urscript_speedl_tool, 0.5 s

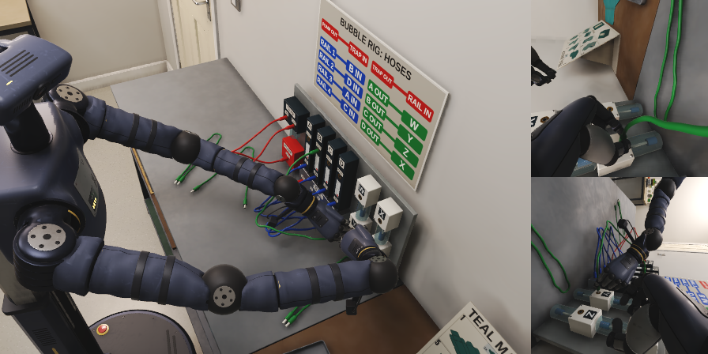R 248 938 687, 52 67 53, -71 0 70, 12, tips 17 28 106, 17 66 107, 6 44 74, -10 40 66, -21 39 60. L 221 1048 818, 66 68 31, -43 0 90, 1, tips 17 -35 124, 16 -56 125, 7 -45 62, -10 -43 56, -22 -42 51. Base. Camera 1157, 0 71 71, 100 0 0

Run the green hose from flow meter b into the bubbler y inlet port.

speedl(in_tool([0.000, 0.000, 0.000, 0.00, 0.00, 0.00]), a=5) # right
rq_move(223) # right
set_thumb([0.000, 0.000, 0.000]) # right
set_index([0.000, 0.000, 0.000]) # right
set_middle([0.000, 0.000, 0.000]) # right
set_ring([0.000, 0.000, 0.000]) # right
set_little([0.000, 0.000, 0.000]) # right
speedl(in_tool([-0.011, 0.004, 0.010, 0.00, 0.00, 0.00]), a=5) # left
rq_move(254) # left
set_thumb([0.002, -0.020, -0.010]) # left
set_index([0.004, 0.019, -0.012]) # left
set_middle([0.000, 0.000, 0.000]) # left
set_ring([0.000, 0.000, 0.000]) # left
set_little([0.000, 0.000, 0.000]) # left
set_base([0.000, 0.000, 0.000])
